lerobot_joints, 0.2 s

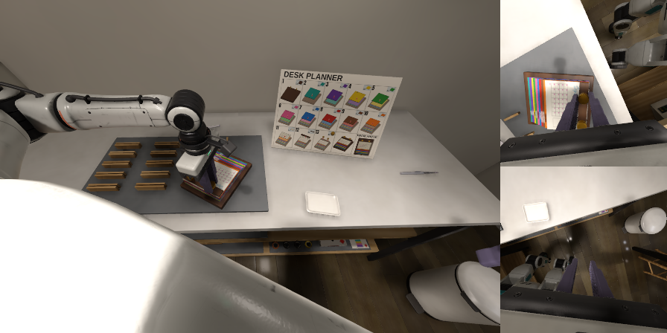R joints 119 74 -104 124 -76 97 -130, 350 -319 1031, 0 0 -100, 0 -100 0, 30. L joints 74 65 -83 128 80 -88 160, 351 257 893, 0 1 -100, -99 -13 0, 25. Torso joints 380. Base. Head 24 52. Camera 139 31 1342, 57 25 -78, 41 -91 0
{"right_j1.pos": 118.6, "right_j2.pos": 74.2, "right_j3.pos": -104.0, "right_j4.pos": 124.1, "right_j5.pos": -76.2, "right_j6.pos": 96.8, "right_j7.pos": -130.2, "right_grip.pos": 23, "left_j1.pos": 74.2, "left_j2.pos": 64.8, "left_j3.pos": -83.2, "left_j4.pos": 127.8, "left_j5.pos": 79.7, "left_j6.pos": -88.3, "left_j7.pos": 160.0, "left_grip.pos": 20, "t1.pos": 379.7, "forward.pos": 0.0, "left.pos": 0.0, "turn_left.pos": 0.0, "pan.pos": 24.1, "tilt.pos": 51.6}

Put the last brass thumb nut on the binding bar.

{"right_j1.pos": 118.5, "right_j2.pos": 74.2, "right_j3.pos": -104.1, "right_j4.pos": 124.1, "right_j5.pos": -76.2, "right_j6.pos": 96.8, "right_j7.pos": -130.2, "right_grip.pos": 23, "left_j1.pos": 73.7, "left_j2.pos": 64.6, "left_j3.pos": -83.4, "left_j4.pos": 127.1, "left_j5.pos": 79.7, "left_j6.pos": -87.9, "left_j7.pos": 157.5, "left_grip.pos": 0, "t1.pos": 379.7, "forward.pos": -0.1, "left.pos": 0.0, "turn_left.pos": 0.0, "pan.pos": 24.1, "tilt.pos": 51.5}
